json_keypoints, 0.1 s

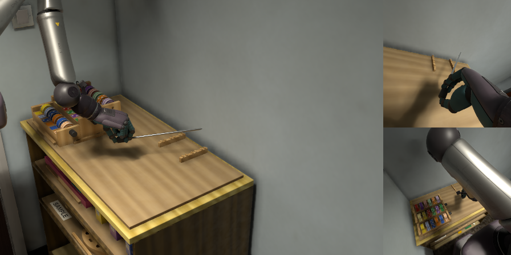R 473 -89 90, 22 9 -97, 85 -51 15, 20, tips 15 25 125, 25 61 126, 6 59 126, -10 42 56, -21 39 54. Base. Camera -114 -1224 784, 54 70 -46, 79 -61 0
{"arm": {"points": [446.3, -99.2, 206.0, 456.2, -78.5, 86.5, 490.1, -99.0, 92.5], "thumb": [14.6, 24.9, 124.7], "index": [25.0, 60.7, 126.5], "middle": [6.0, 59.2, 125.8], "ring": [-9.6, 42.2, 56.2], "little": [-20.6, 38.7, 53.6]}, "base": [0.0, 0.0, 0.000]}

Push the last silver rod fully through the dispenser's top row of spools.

{"arm": {"points": [428.4, -117.4, 211.4, 437.1, -99.8, 92.3, 460.3, -107.5, 95.4], "thumb": [16.3, 42.0, 120.7], "index": [22.9, 51.5, 123.5], "middle": [5.7, 52.1, 122.7], "ring": [-9.8, 42.4, 55.6], "little": [-20.0, 38.6, 54.0]}, "base": [0.0, -0.1, 0.000]}
